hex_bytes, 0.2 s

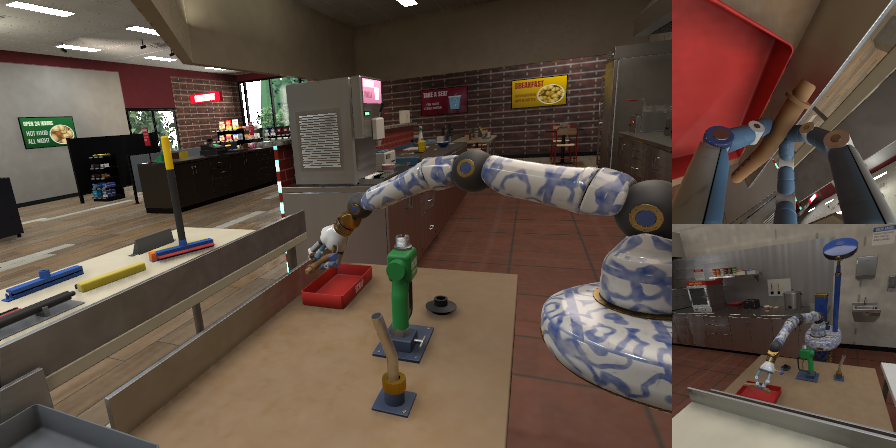R -89 408 1229, -55 73 41, -65 -68 33, 13, tips 0 -23 147, 8 7 143, -6 7 143. Base. Camera 527, -2 24 97, 100 8 0

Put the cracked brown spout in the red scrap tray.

8008008007FB80B804FFF800800800800800800800800800800800800
